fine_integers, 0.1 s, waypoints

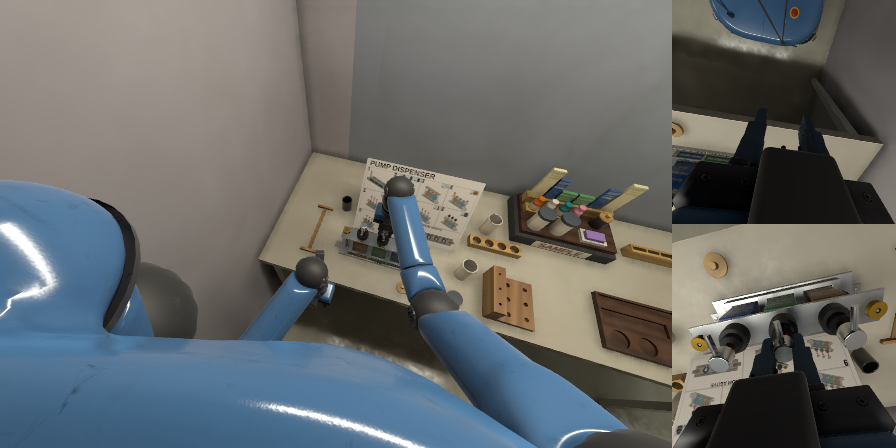R 566 -5 990, 0 0 -100, 1 100 0, 23. L 286 139 965, 0 0 -100, -1 100 0, 40. Base. Head 18 58. Camera 96 21 1751, 50 16 -85, 31 -95 0
56609,-478,99035,229,31382,18,2280,28560,13926,96482,-91,31384,-47,3985,0,0,0,3105,10169

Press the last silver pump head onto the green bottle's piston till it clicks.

56624,-469,99049,229,31380,20,3480,28557,13924,96459,46,31334,-45,3985,-40,-3,0,3083,10166
